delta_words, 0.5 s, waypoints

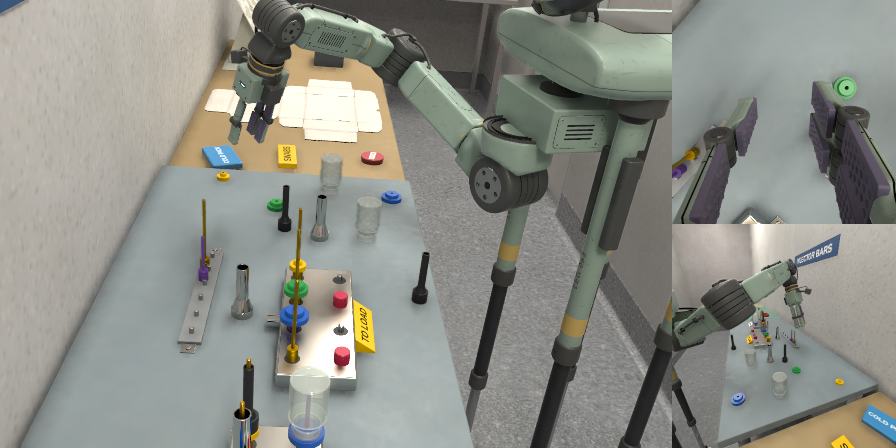R -137 507 1295, -24 94 25, 72 0 70, 42. Base. Camera 715, 3 47 88, 100 -7 0

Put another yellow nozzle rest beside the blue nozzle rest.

R left 61 down 9 away 183 cw 21 B500500500
